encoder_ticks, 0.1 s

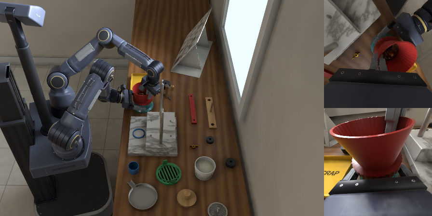R joints -47 70 3 105 -115 74 -27, 493 86 34, 93 -13 -34, -14 -99 0, 99. L joints -5 57 39 70 -51 91 -100, 517 44 111, -10 17 -98, -49 85 20, 3. Torso joints 410. Base. Camera 201 -1245 1396, 20 66 -72, 96 -26 3
1512,2841,2086,3240,735,2894,1737,99,1990,2692,2495,2846,1462,3089,914,3,410,0,0,2048

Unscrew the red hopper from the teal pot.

1512,2843,2086,3237,738,2895,1737,85,1996,2701,2461,2782,1514,3102,1109,0,410,0,0,2048
